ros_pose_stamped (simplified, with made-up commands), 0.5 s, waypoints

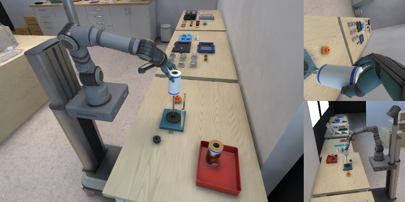R 500 -11 290, 52 0 -86, 0 100 0, 49, tips 13 9 105, 18 70 105, 3 71 105. Base. Camera 590 -702 708, -22 75 -63, 97 23 -6
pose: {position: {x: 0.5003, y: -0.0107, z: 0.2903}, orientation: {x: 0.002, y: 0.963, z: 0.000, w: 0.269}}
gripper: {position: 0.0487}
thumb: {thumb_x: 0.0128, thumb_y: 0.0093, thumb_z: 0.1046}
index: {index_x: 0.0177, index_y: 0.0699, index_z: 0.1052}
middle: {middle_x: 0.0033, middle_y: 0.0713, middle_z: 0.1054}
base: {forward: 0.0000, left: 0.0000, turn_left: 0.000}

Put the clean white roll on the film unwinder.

pose: {position: {x: 0.5000, y: -0.0109, z: 0.1770}, orientation: {x: 0.001, y: 0.960, z: -0.002, w: 0.279}}
gripper: {position: 0.0337}
thumb: {thumb_x: 0.0135, thumb_y: 0.0353, thumb_z: 0.0996}
index: {index_x: 0.0169, index_y: 0.0523, index_z: 0.1023}
middle: {middle_x: 0.0032, middle_y: 0.0630, middle_z: 0.1032}
base: {forward: -0.0001, left: 0.0001, turn_left: 0.000}
